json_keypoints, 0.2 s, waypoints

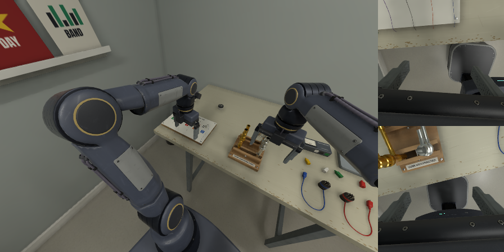R 444 42 1055, 0 0 -100, 0 -100 0, 110. L 338 365 1012, 0 0 -100, 0 -100 0, 110. Camera 32 58 1455, 53 49 -69, 68 -73 0
{"right": {"points": [443.8, 42.3, 1174.9, 443.7, 107.2, 1054.9, 443.7, -22.8, 1054.9]}, "left": {"points": [338.2, 365.1, 1131.5, 338.0, 300.0, 1011.6, 338.0, 430.0, 1011.5]}}

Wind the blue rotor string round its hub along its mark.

{"right": {"points": [443.5, 42.1, 1174.5, 443.4, 107.1, 1054.5, 443.4, -22.9, 1054.6]}, "left": {"points": [370.5, 346.4, 1089.1, 370.4, 301.3, 969.1, 370.4, 391.3, 969.0]}}
